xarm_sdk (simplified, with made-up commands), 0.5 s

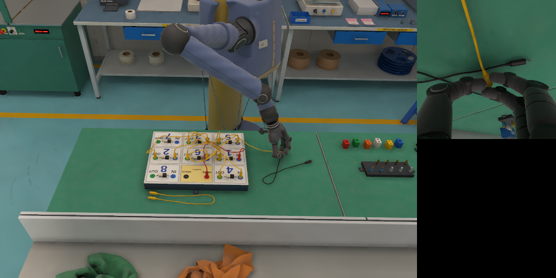R 639 -464 29, 36 21 -91, -23 96 13, 0, tips 0 -11 158, 15 14 160, -15 1 157. Base. Camera 1166 -1550 1194, -50 53 -68, 71 70 2
arm.set_servo_cartesian([639.4, -464.4, 29.3, 171.6, 23.4, -170.1])
arm.set_gripper_position(0)
arm.move_thumb(0.0, -11.2, 158.5)
arm.move_index(15.2, 13.5, 160.3)
arm.move_middle(-15.2, 0.9, 156.8)
base.move(0.0, 0.0, 0.0)

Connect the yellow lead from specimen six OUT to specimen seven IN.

arm.set_servo_cartesian([604.1, -497.0, 84.2, 176.0, 22.5, -164.8])
arm.move_thumb(0.0, 1.4, 149.8)
arm.move_index(15.2, -1.6, 152.2)
arm.move_middle(-15.2, -3.6, 154.2)
base.move(0.1, 0.0, 0.0)
